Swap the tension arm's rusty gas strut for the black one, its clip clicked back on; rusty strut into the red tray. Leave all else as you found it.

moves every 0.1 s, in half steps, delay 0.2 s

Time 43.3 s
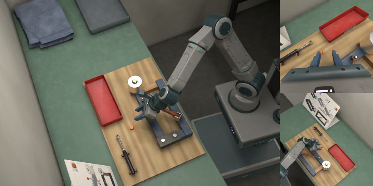C557 R470841438435576505514505599038e559760495

R555494555494536504500e566468480
R547500547494532502500
R537508533496524502500
R525510523496516502500
R514510514498510500500
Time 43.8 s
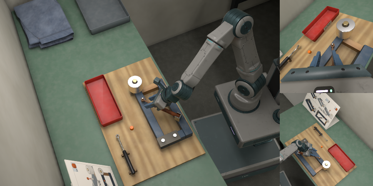C557 R484839451437575521544512589038e577751489

R506506508
hold
hold
hold
R500512498500500500488
R500526500
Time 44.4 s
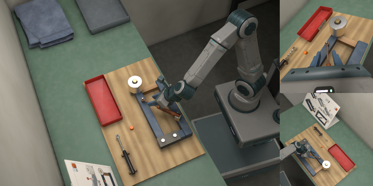C557 R486840454438575523549513586038e581749487

R500536500
R500534500
R500528500
R500518500
R500508500498502500500
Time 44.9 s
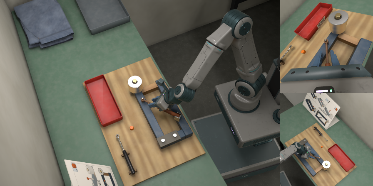C557 R486846454438575523549513586026e576751489

hold
R500500500500500500500
R500500500500500500474
R500500500500500500500
hold
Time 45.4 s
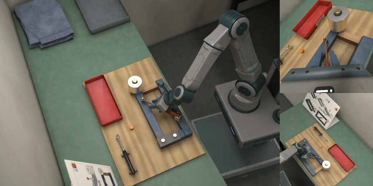C557 R486849454438575523549514586026e574752489

hold
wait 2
R500490500
R500480500e514494500
R500466500e526490497
R496458502e530490493
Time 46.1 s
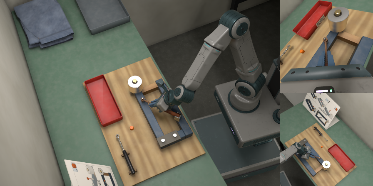C557 R486848454438575524550514586007e574752489

R476450509502506500500e510498500
R450450519504512500500
R421460528504518498500
R405472532504520498500
R397484536506522498500
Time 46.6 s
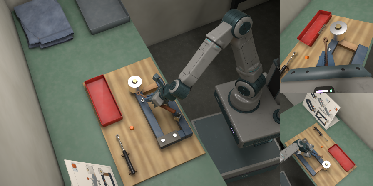C557 R479836456440575528554512583007e576751489

R395490538506524498500
R395496536506524500500e400562498
R395500536506524500500e402568490
R395506536508524500500
R395510536508522498500
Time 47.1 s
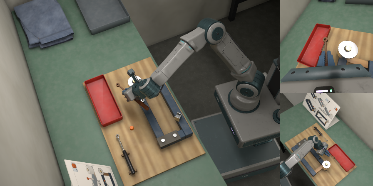C557 R453834465449575543570507571007e552764492

R397518536506522500500
R401524536506522500500
R417532528506518500500
R438538521506514500500
R462534513504508502500
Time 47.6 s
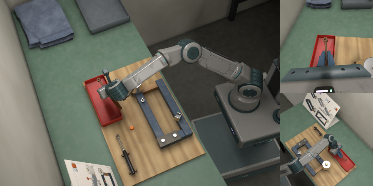C557 R427838474461573557583502555007e529785484

R480526506
R492514502
hold
hold
hold
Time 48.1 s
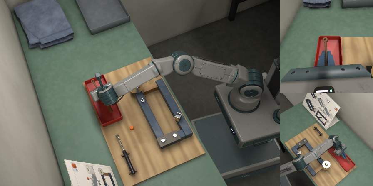C557 R420846476464571560586501551007e521798477

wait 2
R502510498
R504520496
R502534496498500498500
R502542496
R502544498
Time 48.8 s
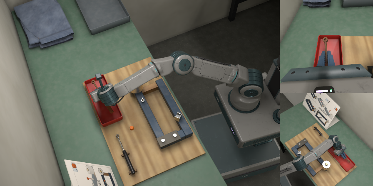C557 R420848476464571560586501551007e521798478

R502540498500498500500
R502528498
R502518498500500500523
R502508500
hold
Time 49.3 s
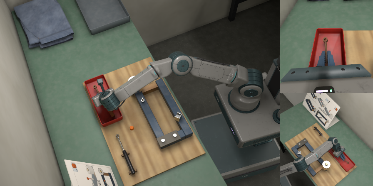C557 R420858475464572559586501552007e520800479

hold
hold
hold
R500484500
R500466496
R509452478
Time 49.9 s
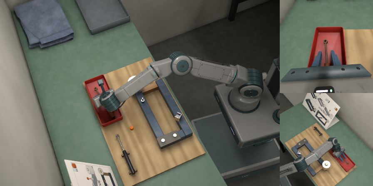C557 R421859475464572560586501551030e520801479

R519450456498502500500
R532456429498504500500
R540464409498506500503
R544478395496506500500
R544484393496506500500
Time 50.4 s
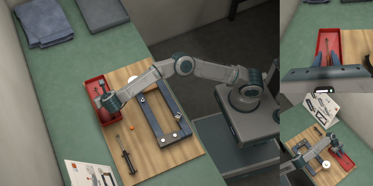C557 R425847465465572559587501550031e522796474

R547490393498506500500e503504446
R547494393498506500500
R547500393496506500500
R547502393496506500504
R545508393498506500500
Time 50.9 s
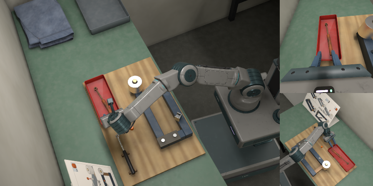C557 R437844437468574559589503545033e524795460

R544514397498506500500
R538518409498506500500
R532520427498504500500
R521522452
R513522472498502498500
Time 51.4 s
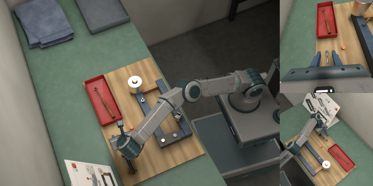C557 R448847411471575559591504540037e526800442

R504514488
R502506496500500500500
R500500502
hold
hold
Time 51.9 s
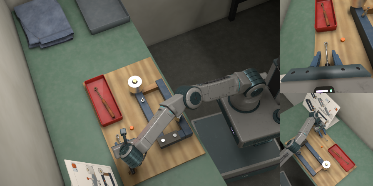C557 R451850406471575559592504539037e527804437

hold
R500514498500500498489
R498528498
R498538498500500498500
R498536500500500498500
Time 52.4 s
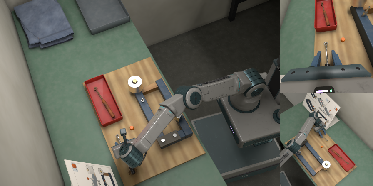C557 R451852406472576559592503539026e527805437

R498530498
R498520498
R500508500
hold
hold
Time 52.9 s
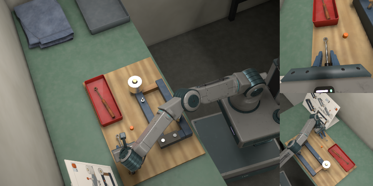C557 R450860406473576559592502539026e525809436

R500498500500500500474
hold
hold
hold
hold
hold
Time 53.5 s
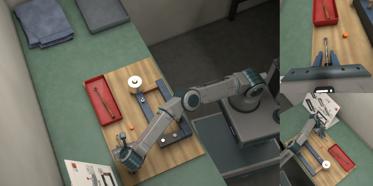C557 R450860406473576559592502539026e525809436

R500500500
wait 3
R500486500
R500470502
R506450508500498500500
R512440516498494500500
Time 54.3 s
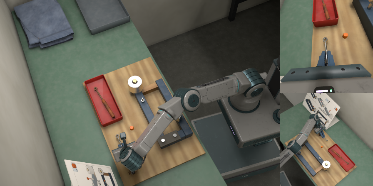C557 R450859406473576560592502540007e525808436

R525434535498486502500
R539436551496480502500
R550448567496476502500
R554460571496474502500
R556472573498472504500e555410611
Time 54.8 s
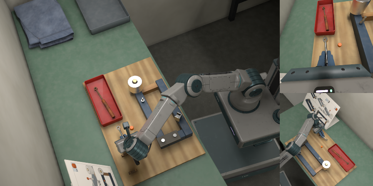C557 R455844412466576556588504548007e529791449

R558478573496472502500
R558486575496472502500
R560488577496472502500
R560494575496472502500
R558498575496472502500e611440563
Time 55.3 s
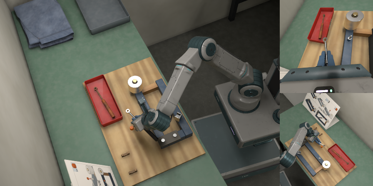C557 R469837431451576543573508568007e545768476

R554504569498474502500e609450547
R549510561498476502500
R537516545498482502500
R525520531500488500500
R512520514
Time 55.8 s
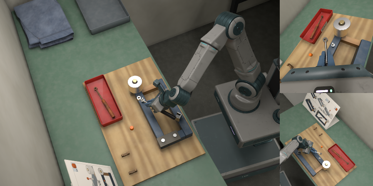C557 R483837450440575528554513583007e572753490

R504518504
R500512500
R500504500498500500500
hold
R500498500
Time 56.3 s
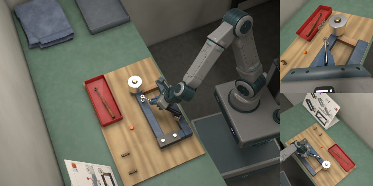C557 R486842454439575525550513586007e577751490

hold
R500504500
R500508500502500500500
R500512500
R500512500
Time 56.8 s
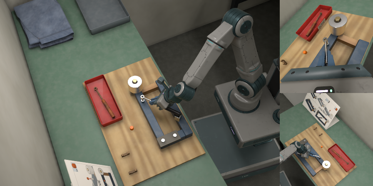C557 R487842454438575524550513586007e577751490

R500512500
R500512500
R500512500
R500510500
R500510500
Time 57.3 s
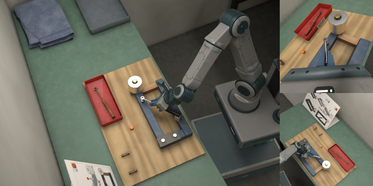C557 R486846454438575525550513586007e574752491

R500512500
R500512500
R500508500
hold
R500502500
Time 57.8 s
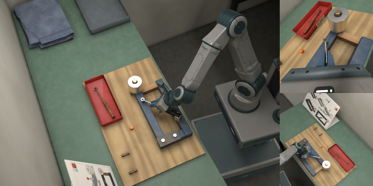C557 R486849454439575525550512586007e572753491

hold
hold
R500500500500500500500
hold
hold
hold
R500500500500500500519
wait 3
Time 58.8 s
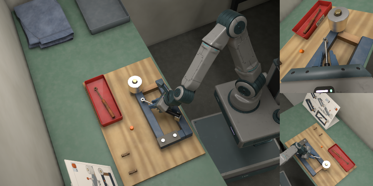C557 R486849454439575524550513586026e572753491

R500496500
R500488500
R500478500
R500466500
R494462494502496500503
R478466479504486500500
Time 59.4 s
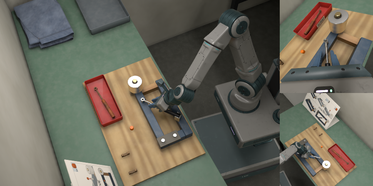C557 R486846454439575524550513586026e574752491

R461476465504476498505
R449486453506468496500e449524527
R445496447508464496500e435532528
R443506445508462496500
R443512445506462496505
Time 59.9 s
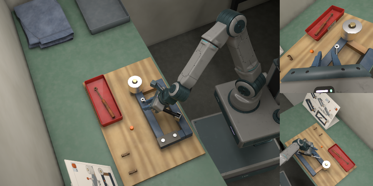C557 R478839446436576516533508594031e572753493

R443520445506464498500
R445530447506466498500
R455540455506470498500
R467542467504478498500
R482538484502488500500e464530505
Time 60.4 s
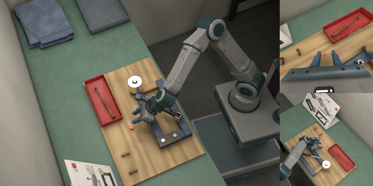C557 R464844432437577500502501600036e553764496

R494528492500494500500e480518506
R498514500
hold
hold
hold
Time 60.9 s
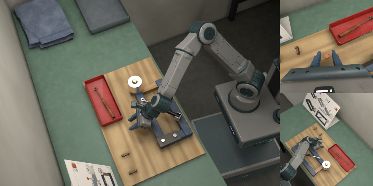C557 R460852428437578496494500600036e545771496

R500512500500500500496
R500526500
R500536500
R502534500
R502526500
R500516500
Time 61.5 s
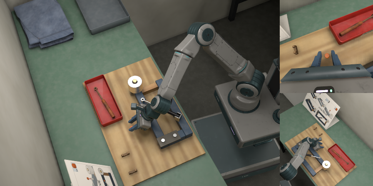C557 R460856428437578496494500600032e543772496

R500508500
hold
hold
R500500500500500500468
hold
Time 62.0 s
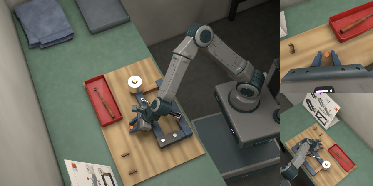C557 R461860428437578496494500600032e542773495

hold
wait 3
R500484500
R500468500
R504446506e526480509
R508432516e538474517
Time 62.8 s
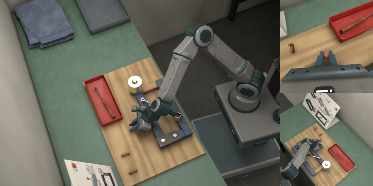C557 R460859428437578496494500600017e542773495

R517420538e557462529
R529420561e575456538
R538436583e589456546
R542456593e591464548
R542478593e583476548
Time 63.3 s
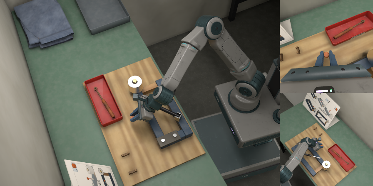C557 R464842435437578496494500600017e554765501

R538492585
R528508565
R519516544
R509518522
R504516508
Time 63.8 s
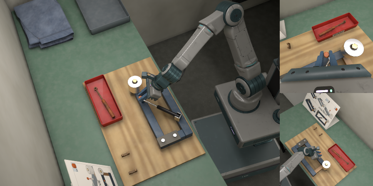C557 R474836457437578496494501600017e574759512

hold
hold
hold
R500506500
R500510500
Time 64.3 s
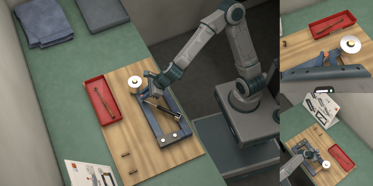C557 R475839460437578496494500600017e575759513

R500512500
R500512500
R500518500
R500520500
R500520500
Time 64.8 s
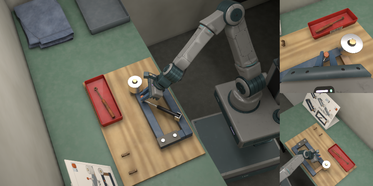C557 R475842460437578496494500600017e574759512

R502520500
R502522500
hold
R500514500
R500508500
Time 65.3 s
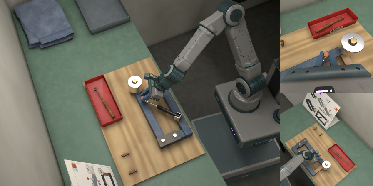C557 R475843460436576496494500600017e574758511

hold
hold
R500502500
R500498500
hold
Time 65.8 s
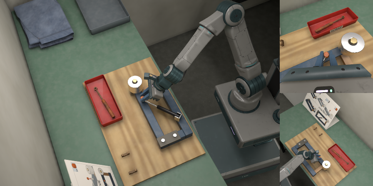C557 R475843460436577496494500600017e574759511

hold
hold
R500500500502500500523
hold
hold
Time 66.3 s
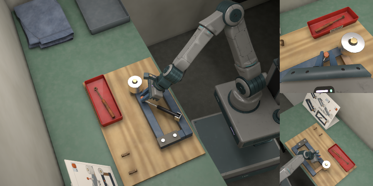C557 R475843460437578496494501600018e574759512

hold
R500498500
R500486500
R504470500500500500505
R516456502500506500500e528490501
R528448505500512500507
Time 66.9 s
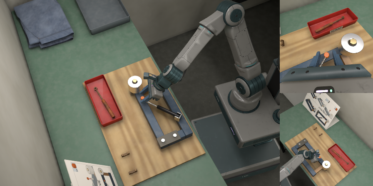C557 R475842460437578496494500600042e574759511

R540438505500518500500
R546432505500520500506
R542436505500520500500
R534446505500516500500
R524460503500512500500
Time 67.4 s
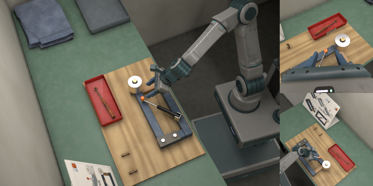C557 R484826461437577504507500600058e586754509

R518474502500508498500
R510488502
hold
hold
hold
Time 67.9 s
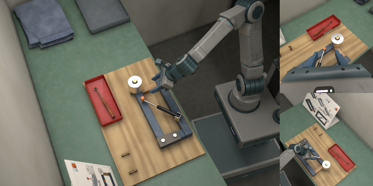C557 R489818462438578509514500599058e592753509

hold
hold
hold
hold
hold
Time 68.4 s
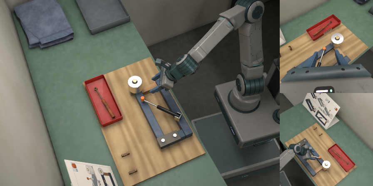C557 R489819462438578509514500599058e592753509

hold
hold
hold
hold
hold
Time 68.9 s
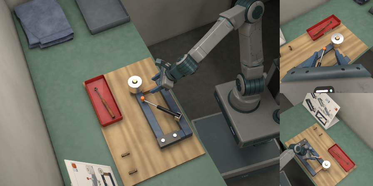C557 R489819462438578509514500599058e592753509

done
